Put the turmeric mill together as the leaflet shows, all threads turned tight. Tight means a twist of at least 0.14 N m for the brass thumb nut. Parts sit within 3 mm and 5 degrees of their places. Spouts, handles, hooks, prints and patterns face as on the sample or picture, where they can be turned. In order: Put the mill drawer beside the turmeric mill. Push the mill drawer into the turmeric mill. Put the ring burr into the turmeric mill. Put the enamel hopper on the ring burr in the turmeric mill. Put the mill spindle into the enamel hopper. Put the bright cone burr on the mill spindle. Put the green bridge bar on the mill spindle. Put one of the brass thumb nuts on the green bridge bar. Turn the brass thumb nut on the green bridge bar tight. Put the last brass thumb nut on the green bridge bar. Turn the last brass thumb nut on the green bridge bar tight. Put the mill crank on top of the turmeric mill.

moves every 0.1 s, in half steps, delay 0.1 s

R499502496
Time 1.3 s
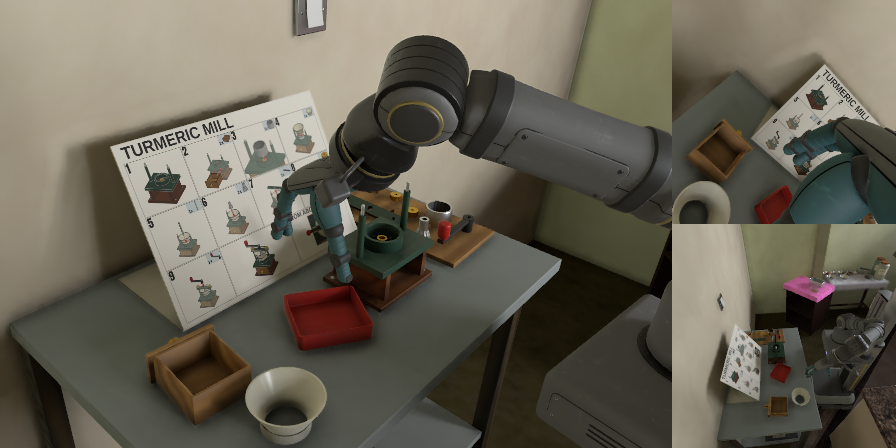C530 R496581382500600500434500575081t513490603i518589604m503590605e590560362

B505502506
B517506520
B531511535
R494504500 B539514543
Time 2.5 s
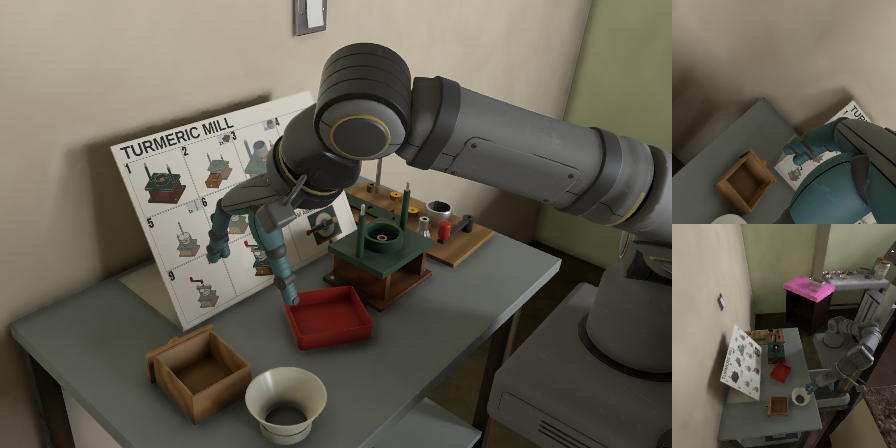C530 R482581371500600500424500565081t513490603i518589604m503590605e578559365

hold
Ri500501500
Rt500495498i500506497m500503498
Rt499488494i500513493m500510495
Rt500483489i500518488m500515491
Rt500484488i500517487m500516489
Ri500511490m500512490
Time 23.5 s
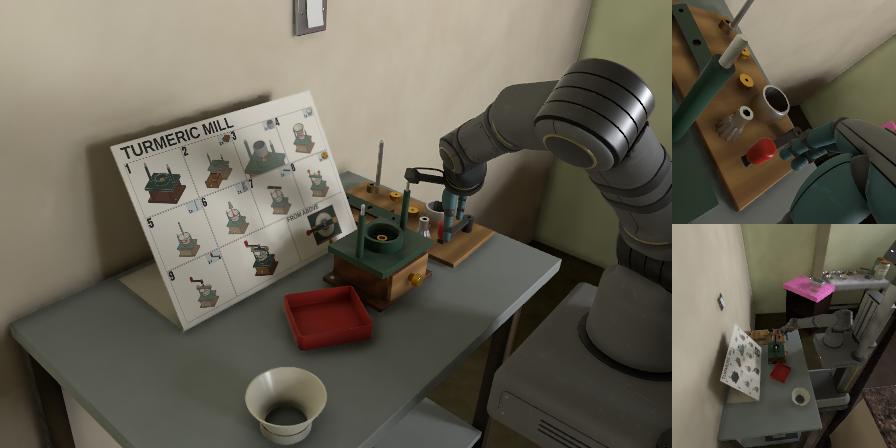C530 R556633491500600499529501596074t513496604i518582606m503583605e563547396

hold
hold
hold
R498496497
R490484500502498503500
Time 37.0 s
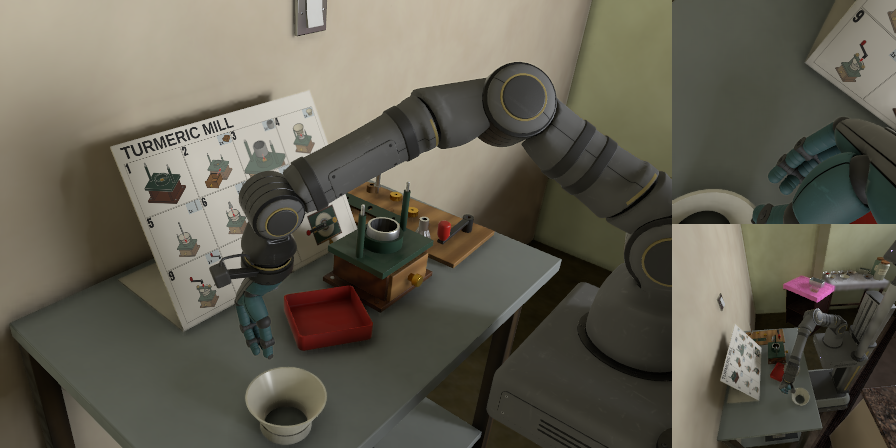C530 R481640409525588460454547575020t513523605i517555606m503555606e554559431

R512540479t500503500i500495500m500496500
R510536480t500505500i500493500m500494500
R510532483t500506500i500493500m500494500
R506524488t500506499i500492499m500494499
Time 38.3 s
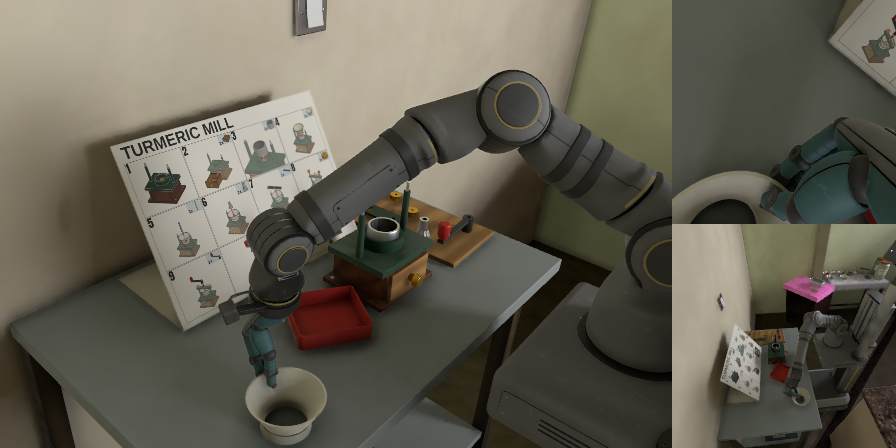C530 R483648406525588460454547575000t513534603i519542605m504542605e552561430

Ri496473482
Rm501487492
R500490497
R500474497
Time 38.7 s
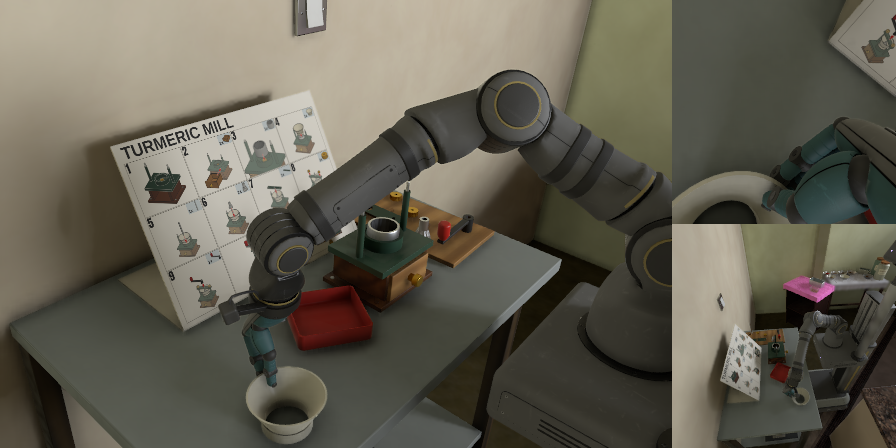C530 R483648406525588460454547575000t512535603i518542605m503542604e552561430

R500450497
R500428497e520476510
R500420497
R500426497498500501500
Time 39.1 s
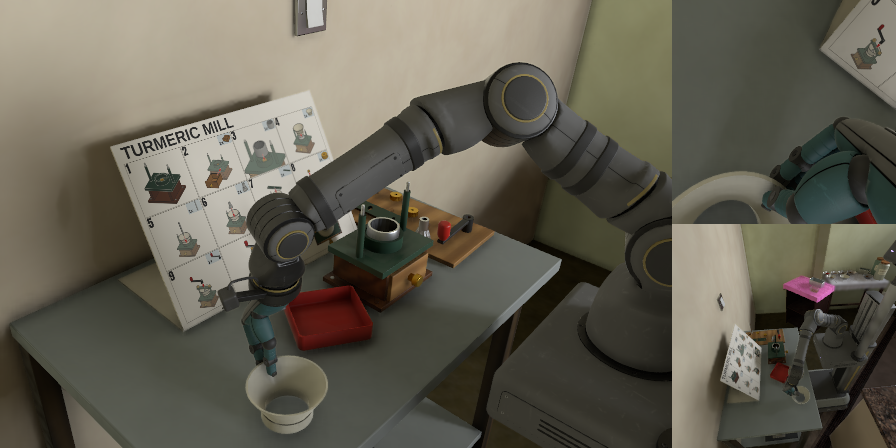C530 R483640406524588460454547575000t512535603i518542605m503542604e555557430

R500446497
R500470497
hold
hold
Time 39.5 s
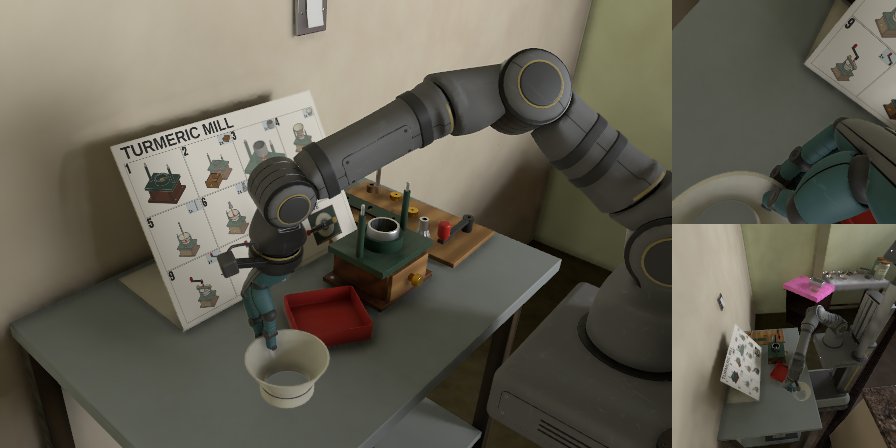C530 R483631406524588460454547575000t512535603i518542605m503542604e557554430

hold
hold
B501496500
B506486500
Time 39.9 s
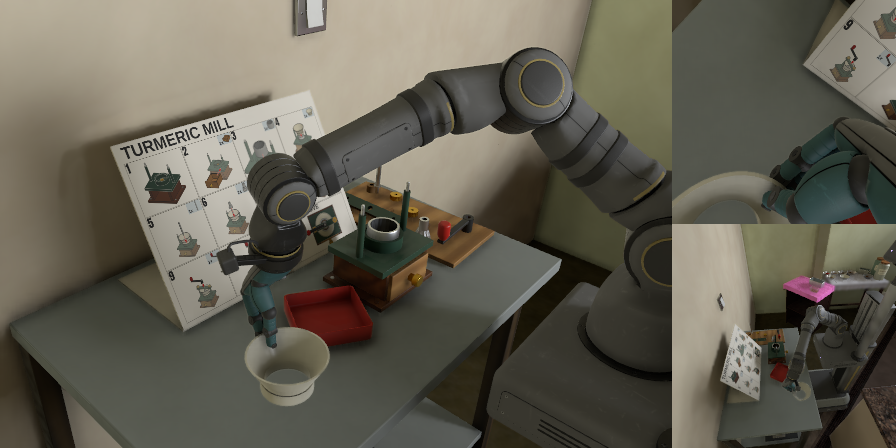C530 R483631406524588460454547575000t512535603i518542605m503542604e557554430

B512472500
B517460500
B520452500
Rt508536475i497472481 B521449500
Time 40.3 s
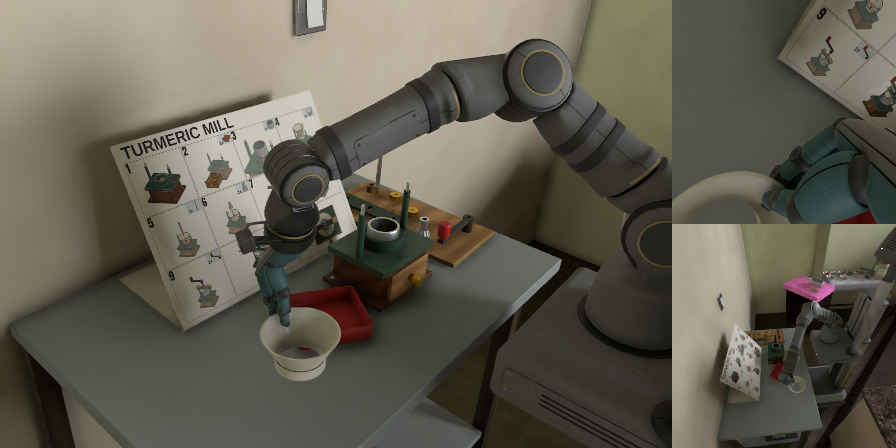C530 R488631422524588460454547575000t512535603i518542605m503542604e563554447

B520451500
B517458500
B513470500
B507485500
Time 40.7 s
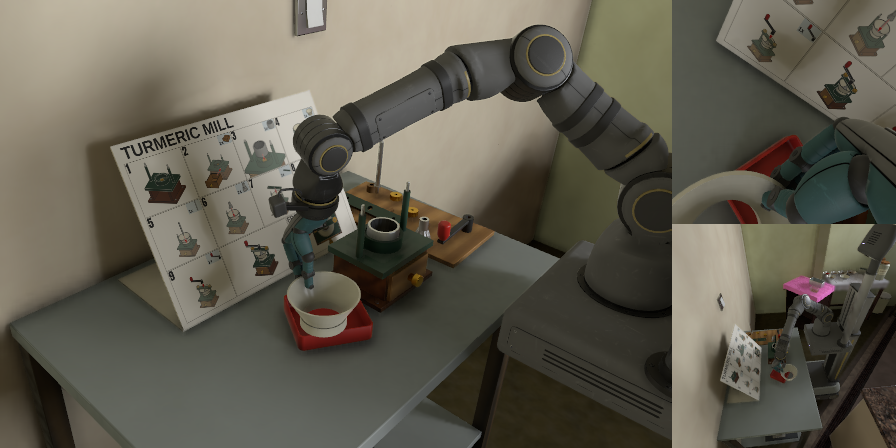C530 R495631441524588460454547575000t513535603i518542605m503542604e569554465

hold
hold
hold
hold
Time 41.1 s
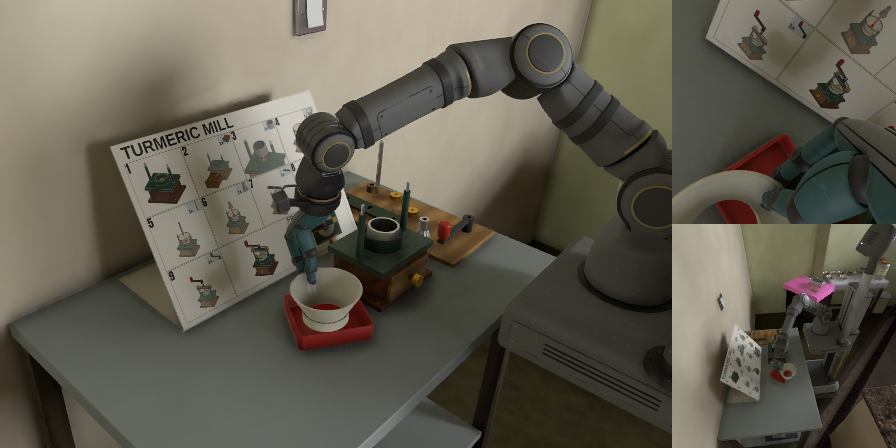C530 R494631442524588460454547575000t513535603i518542605m503542604e569554466

hold
hold
R510482507
R524464519
R546440536500492500500
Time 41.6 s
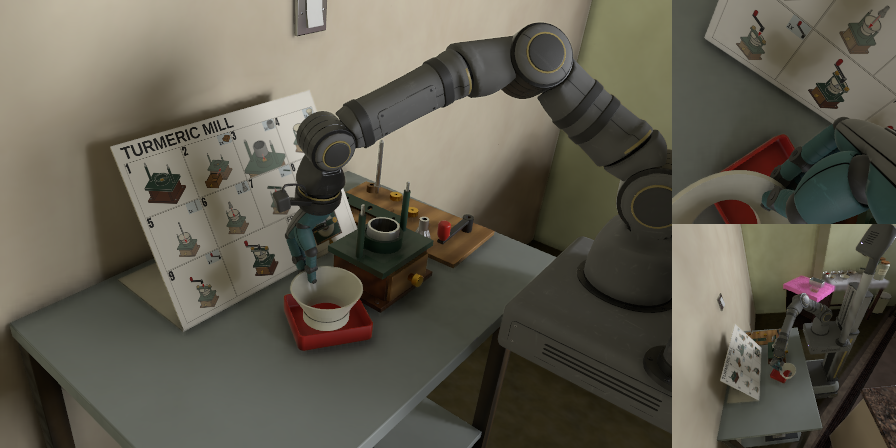C530 R495630443524588460454547575000t513535603i518542605m503542604e571552467

R566424549500484500500
R581418562500478500500
R588418569502476499500
R589426581502474499500e606442509
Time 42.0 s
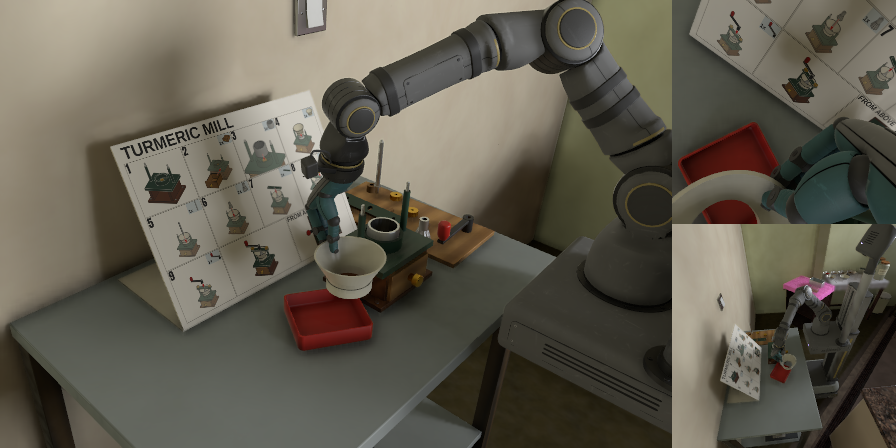C530 R506618451526588462447547571000t513535603i518542605m503542604e585541470

R585438592500472497500
R568460609500472497500
R545484621500474497500
R514510627502480499500i497471481m501488493
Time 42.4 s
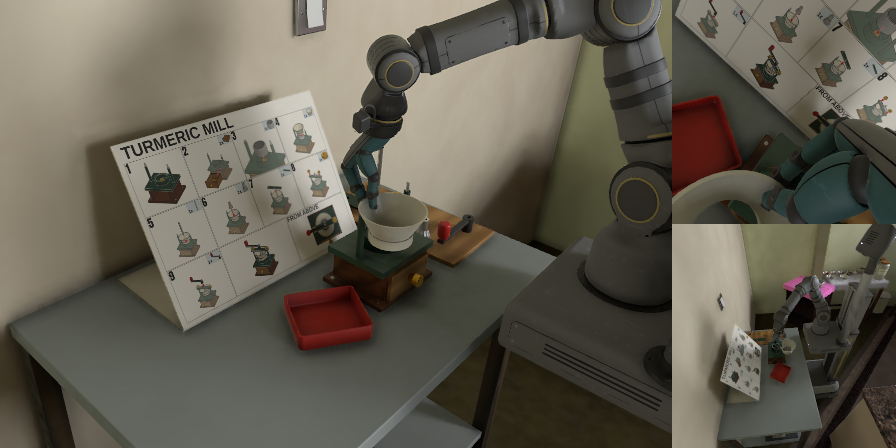C530 R519609467532589467437546563000t513535603i518542605m503542604e599535471

R489530620
R476542595500494500500
R476544565
R483532535
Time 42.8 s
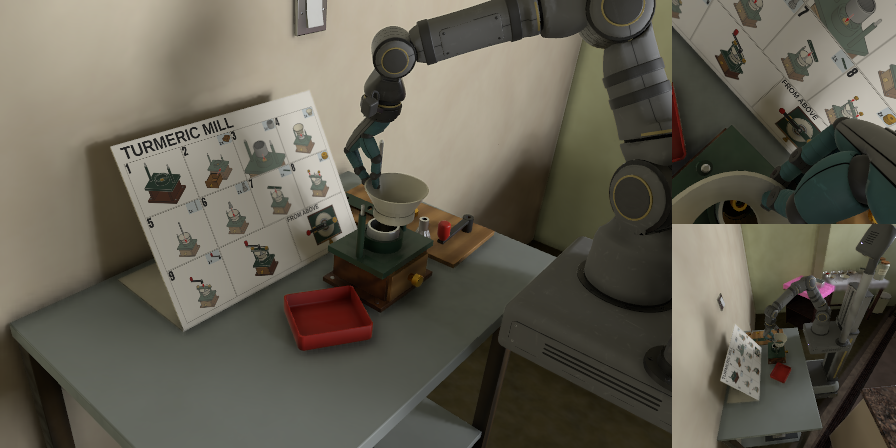C530 R518612484535588469433547558000t513535603i518541605m504542604e597539478

hold
hold
hold
hold
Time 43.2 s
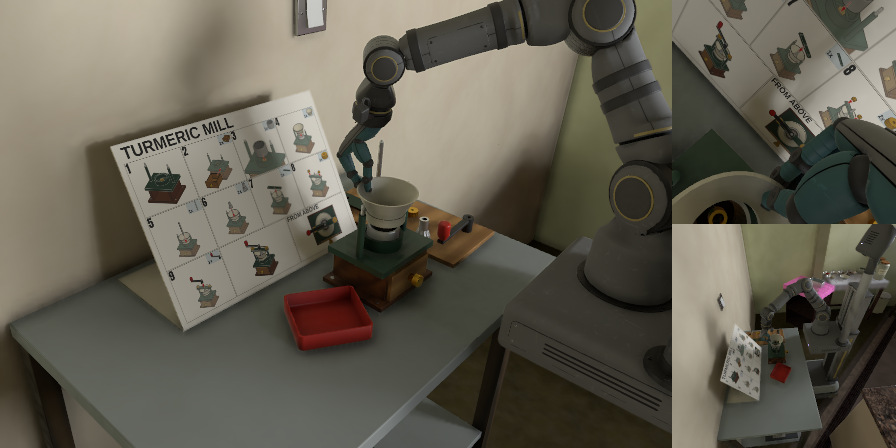C530 R516617489535589469433546558000t513535603i518541605m504542604e594542481

hold
hold
R500498497
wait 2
R499508498497500500500
R499518498493500500500
R499524498
R500526497
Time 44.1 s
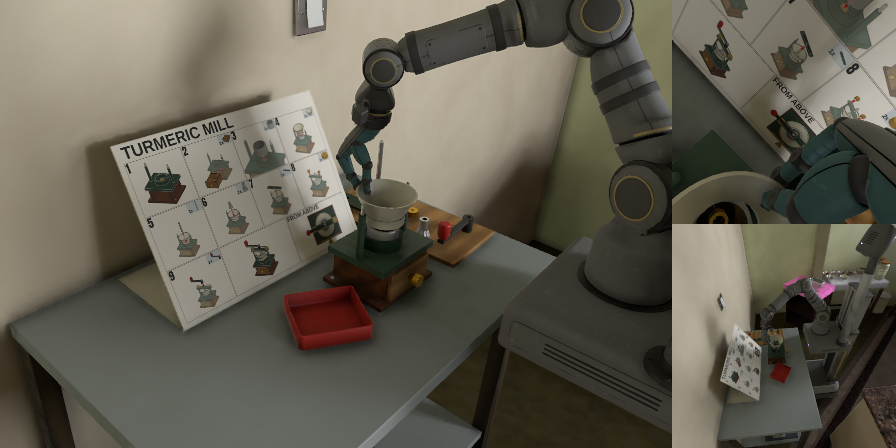C530 R515619489535588467433548557000t513535603i518541605m504542604e594543483

R500526497
R500528497e493514515
R500520497
hold
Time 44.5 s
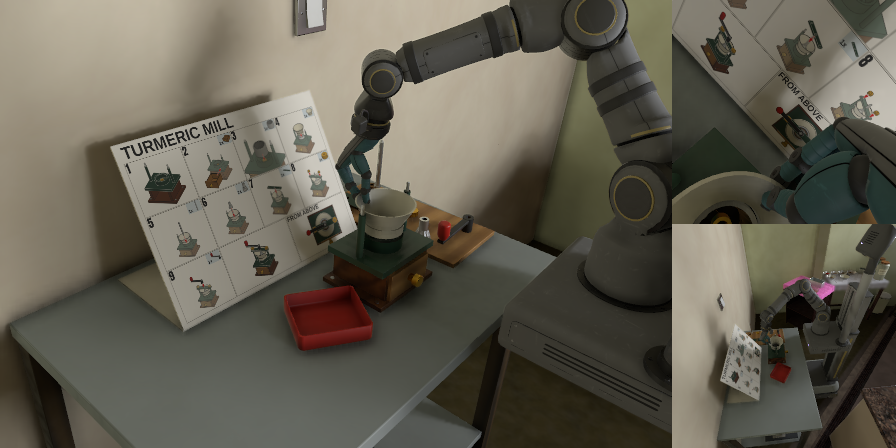C530 R515623489535588466433548556000t513535603i518541605m504542604e593544484

hold
hold
Rt506529483i497477486m501491495
Rt502511496i499492497m500497499
R500498497t500499500i500501500m500501500
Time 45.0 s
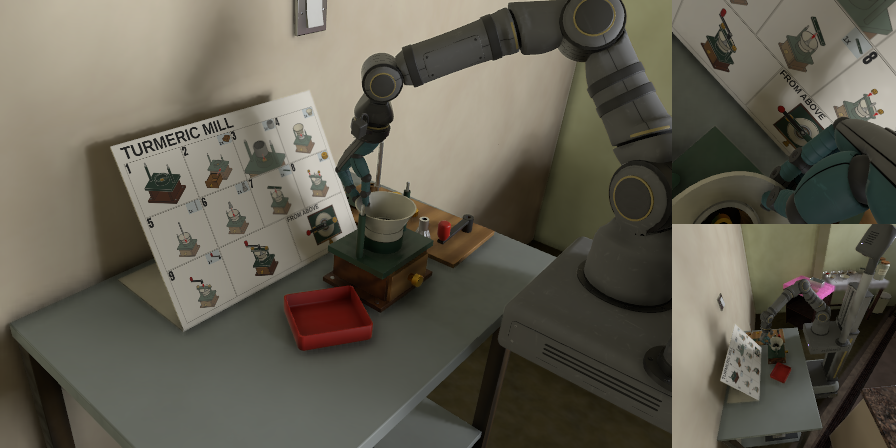C530 R516624489534588466433548556000t513534604i518542605m504542605e593545484

Rt500499500i500501500
Rt500499499i500503500m500502499
Rt500499499i500503500m500503500
Rt500496499i500509499m500507500
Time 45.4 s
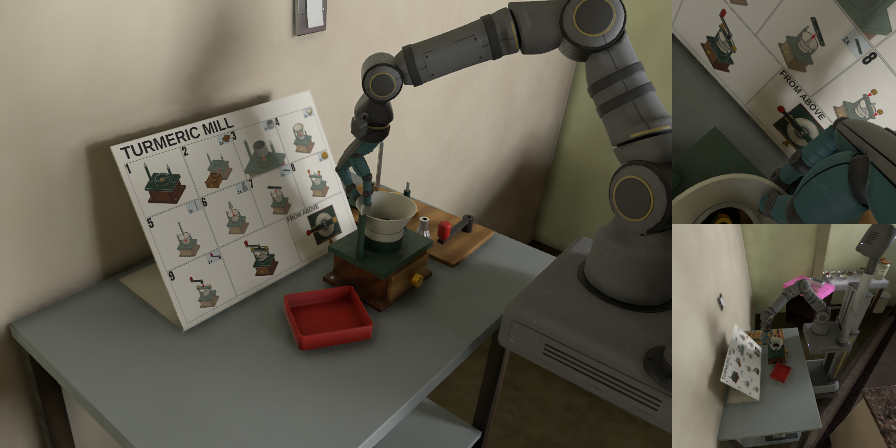C530 R515623489535588466433548556000t512531604i518542605m504544604e593545484

Rt500492501i500516500m500509501
Rt500494501i500516500
Rt500497501i500506500
R496488501i500499500
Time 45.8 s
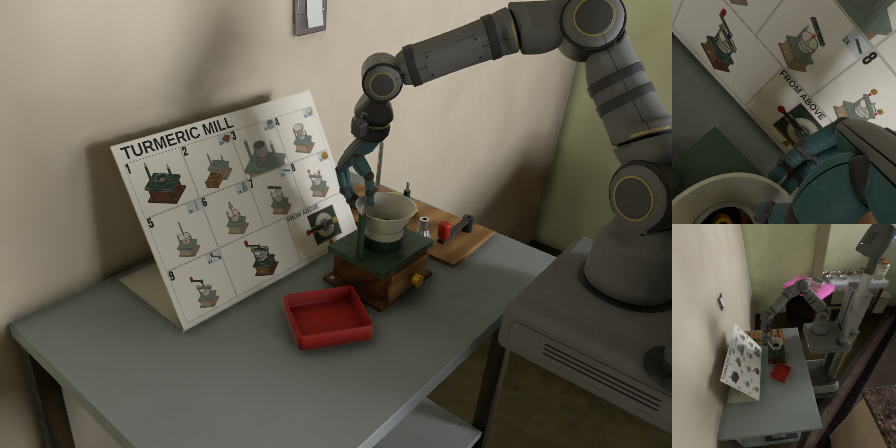C530 R516623489535588466433548556018t512524604i518557606m504553605e593545484

R488470507t500501500
R482454513i500498500
R480446517501500502500
R489450528505500504500
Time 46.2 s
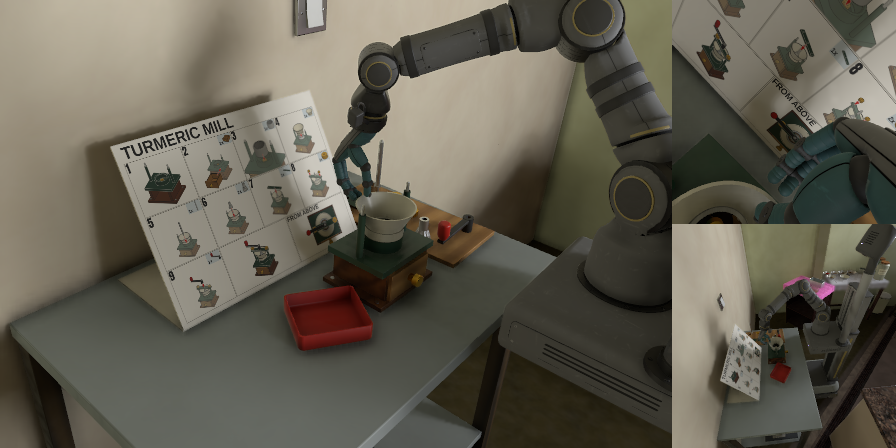C530 R514619491535588466433548556016t512525604i518554606m504553605e593545484

R503458548509502508500
R517466577515504514500
R529474603519508519500
R535480621524508522500t500498500i500502500m500502500
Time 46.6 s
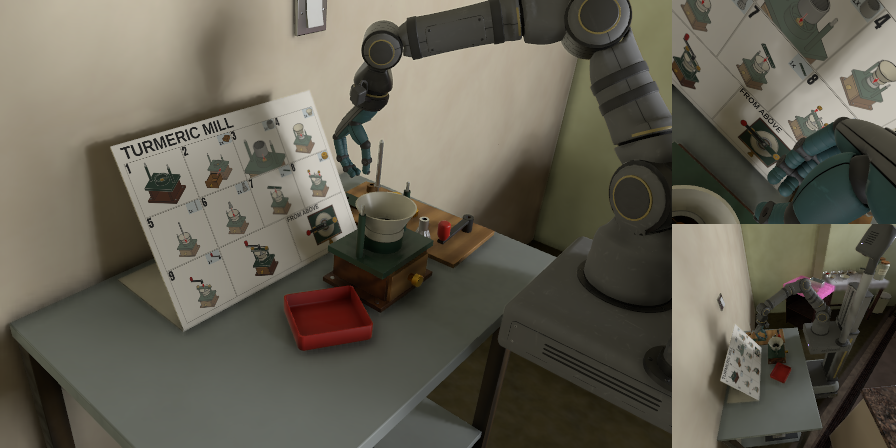C530 R514612503528592472431540561016t512525604i518554606m504553605e596543484

R537486632525508524500e548490512
R538488636527508523500m500502500
R538492636527508523500
R538494636528508524500
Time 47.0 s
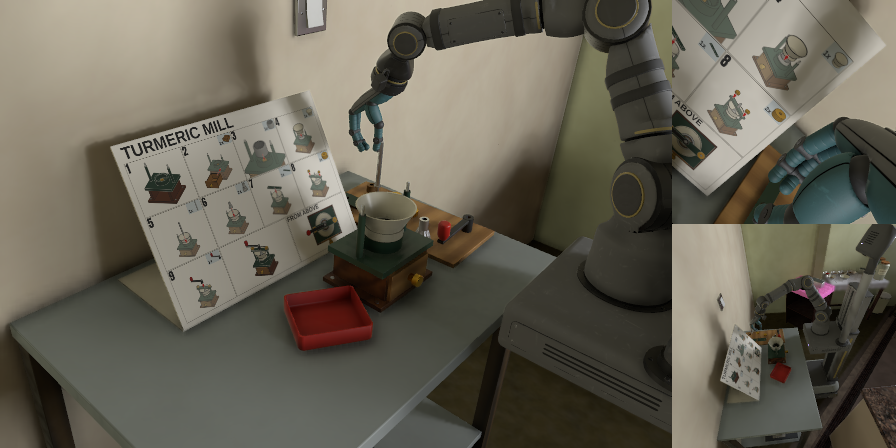C530 R519610522516597482430524567019t512523604i518556606m504555605e602541485

R540496635528508524500
R538498633527508523500
R539502630527508523500
R533506615524508519500
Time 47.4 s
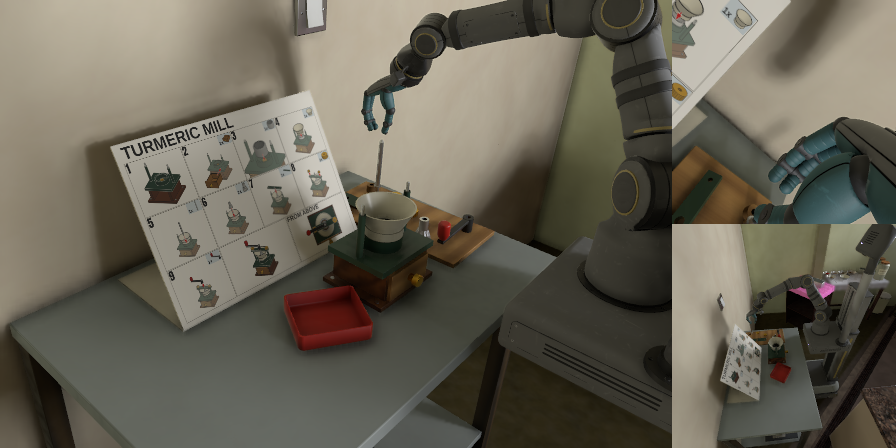C530 R525610548501600498432502573020t512523604i518556606m504556605e608542488

R526512590522506516500e513520528
R518514559516504511500
R510510530
hold
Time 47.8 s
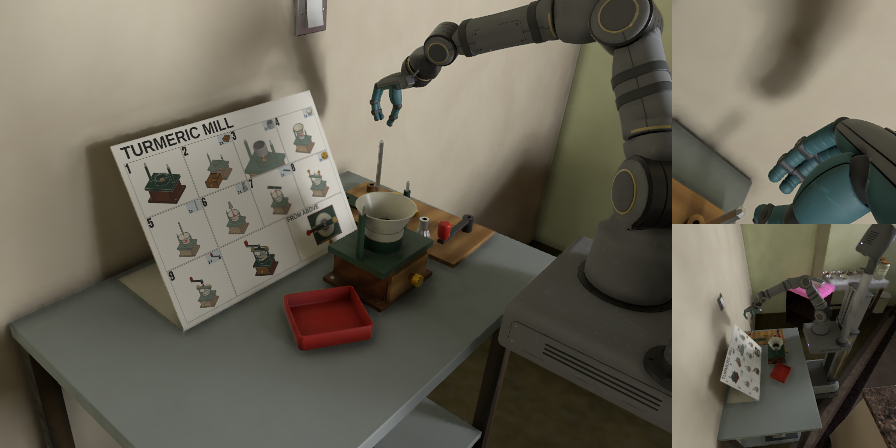C530 R529612561494600507434490574020t512523604i518556606m504556605e610545492

hold
hold
hold
R499518496500488500500
R498534497500474500500
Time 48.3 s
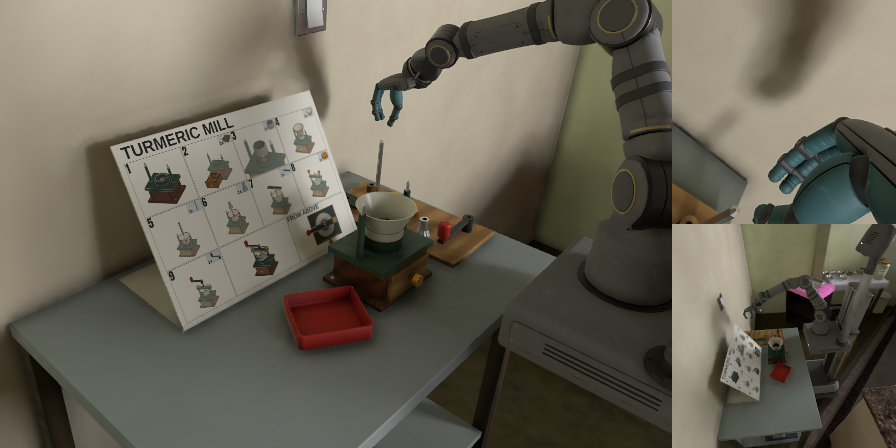C530 R529612561493599508433490574020t512523604i518556606m504556605e610545492

R498548497500468500500
R498550497501470502500
R496550495501478502500
R498548497t500503500i500496500m500497500
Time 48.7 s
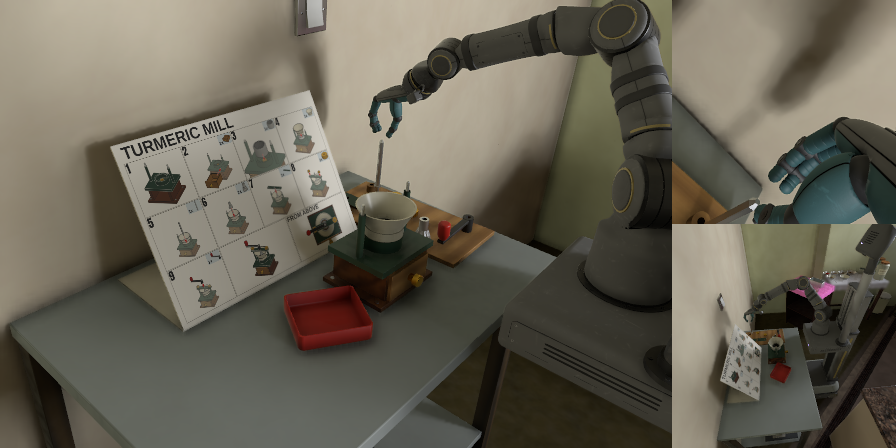C530 R528619561492599507423490563020t512523604i518556606m504556605e613550497

R499546496t500505500i500494500m500495500
R500542497i500494500m500495500
R501530494t500504500i500494500m500495500
Rt500504500i500494500m500495500
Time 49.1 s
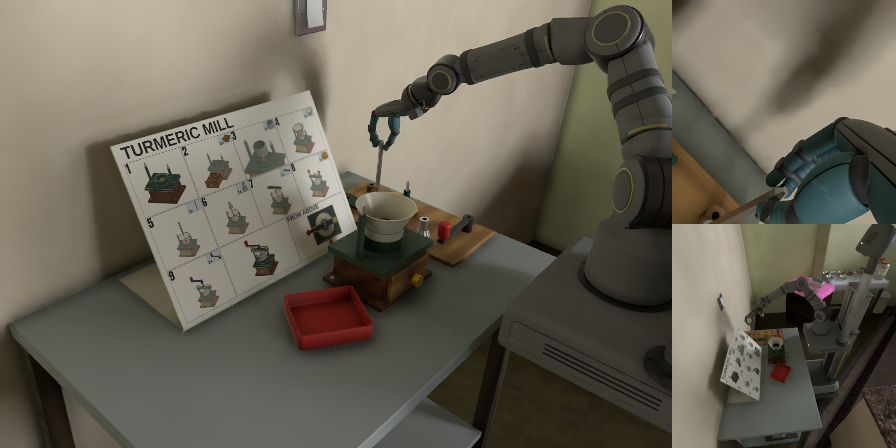C530 R528628561491599507421489560009t512528604i518549606m504550605e613553500

Rt500504500i500494500m500495500
Rt500504500i500494499m500494500
Rt500501500i500497499m500499500
Rt501506498i500496498m500499498
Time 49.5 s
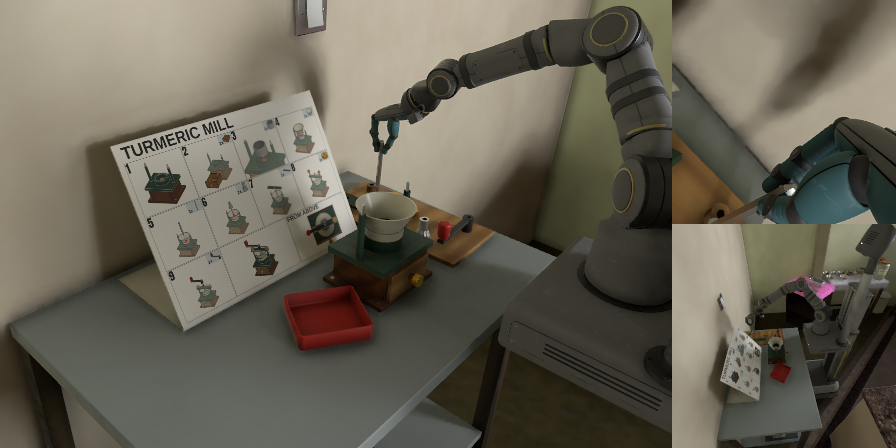C530 R528628561491599507421489560003t512529605i518544606m504546606e612553500

Rt501509497i499495498m500498498
hold
Rt501508497i499494498m500496499
Rt501506498
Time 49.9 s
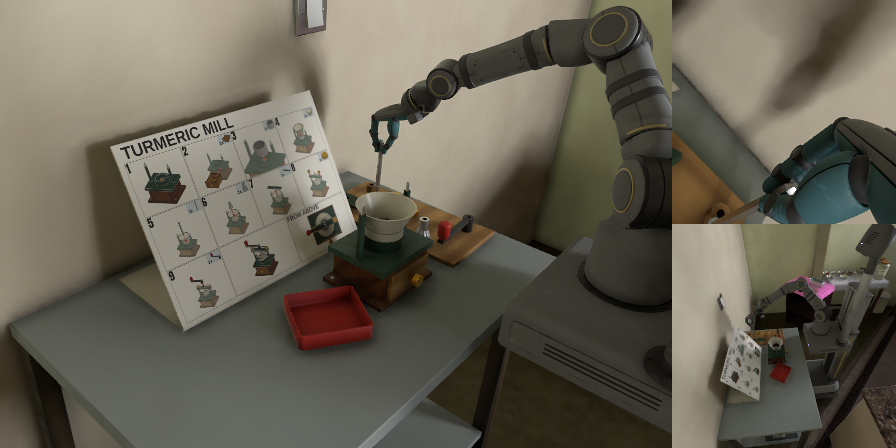C530 R528628561491599507421489560002t513531604i517544606m503547605e612553500

R500490497t501505499i500495499m500497499
R500474497i500496499
R500462497
R498464494t500507498
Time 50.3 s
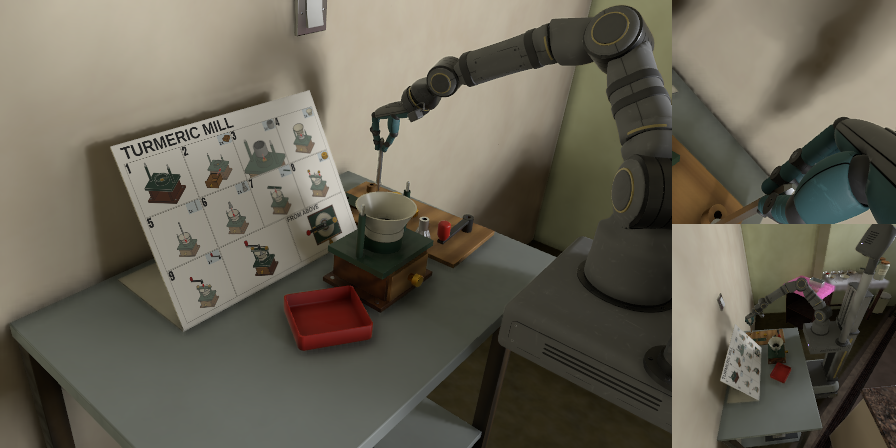C530 R528626561491599507421489560002t513530605i518543606m503546605e613553500

R494468485
R489470476
R481462454i500499499
R473452430
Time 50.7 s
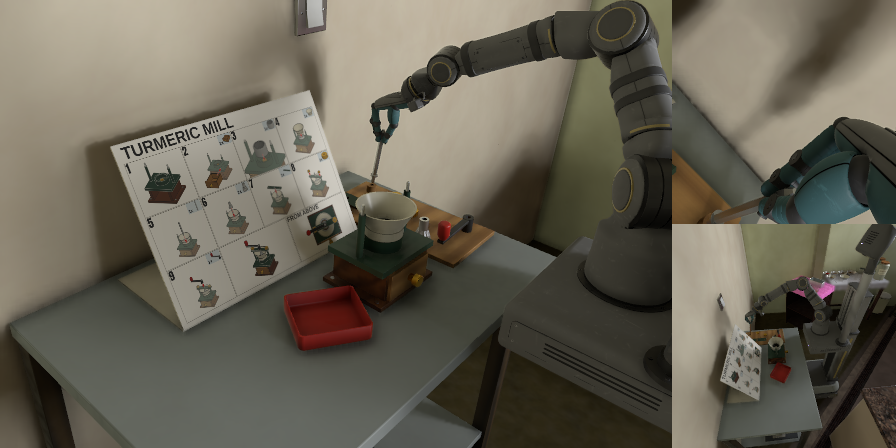C530 R527620558491599507421489560001t512530605i518542605m503546605e613550497

R467438408500506500500t502508497
R463430393500514500500e475436419
R467422385499526498500e472434401
R474420380500534500500e475440392
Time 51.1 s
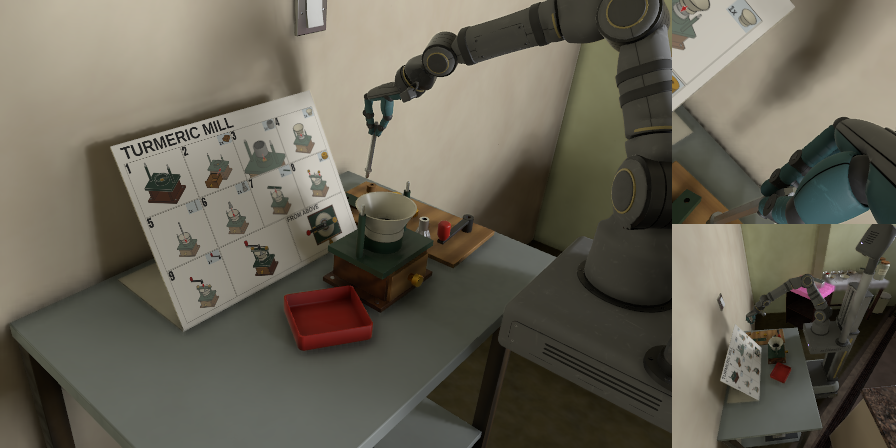C530 R521610542492599507425489565001t512530604i518542605m503546605e609539485

R482420377500538500500t502509498e481448387
R488422375500540500500t502510497
R494428373500540500500i500498499
R500434368500538500500
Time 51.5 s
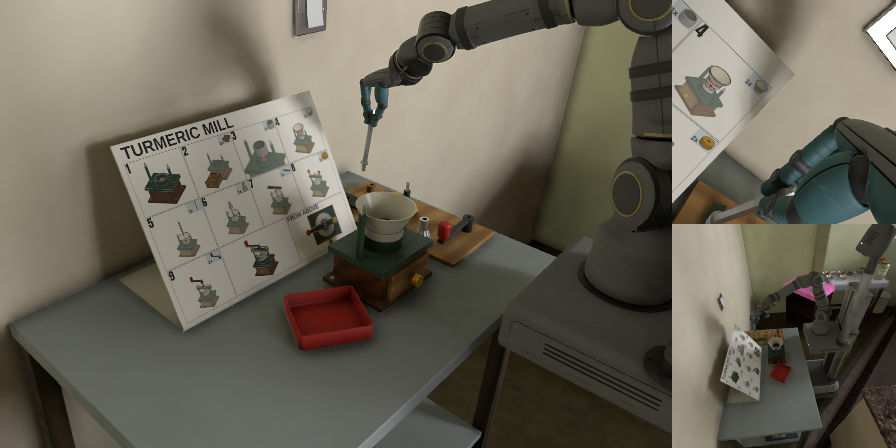C530 R518597523494599509440489580001t512530605i518542605m503546605e607531466

R508444365500536500500
R514454361500536500500
R520470359499532498500
R524486358500526497500
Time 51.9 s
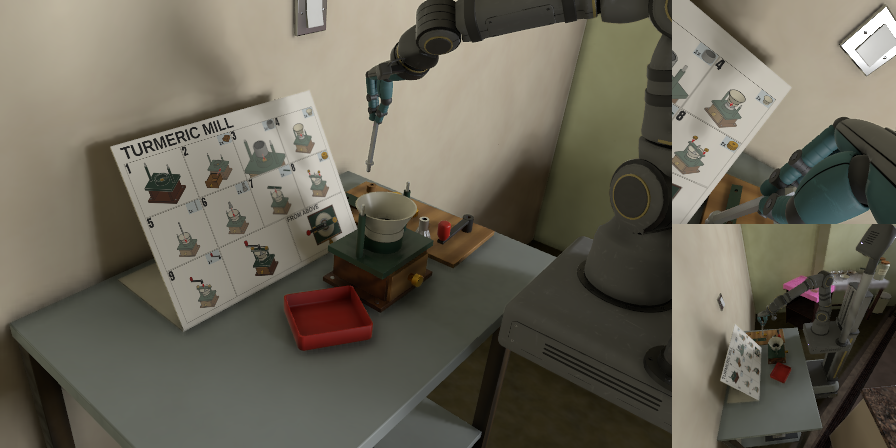C530 R520590504495599510456489589001t512530604i518541605m503546605e609529455

R525508372500518497500
R521534397
R516556431
R509574461t502508497i499499499
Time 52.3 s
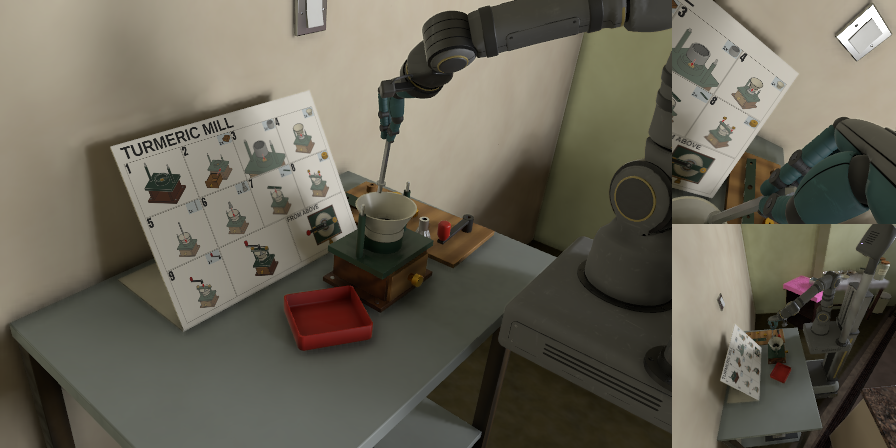C530 R524593483497599511465489593001t512530604i518541605m503546605e612529445

R504578482t502507498i499500500
R501574492
R501558494t502508498
R499534496i500499499
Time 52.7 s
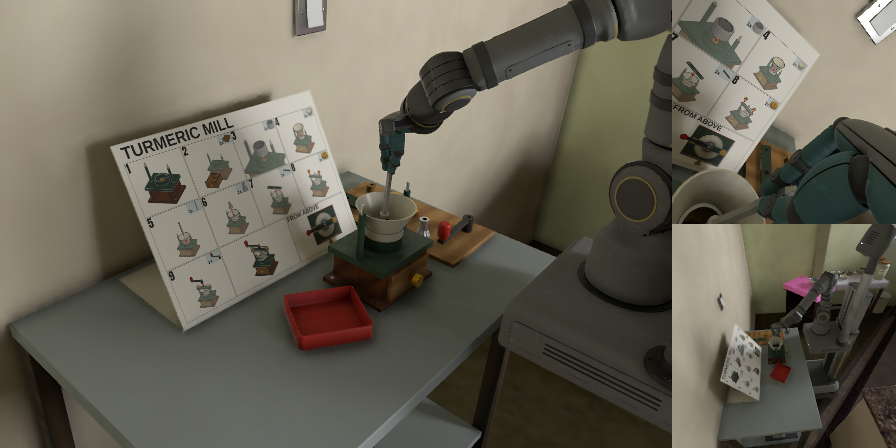C530 R524605481497599510465489593001t512530604i517543606m503546605e609529450

hold
hold
hold
hold
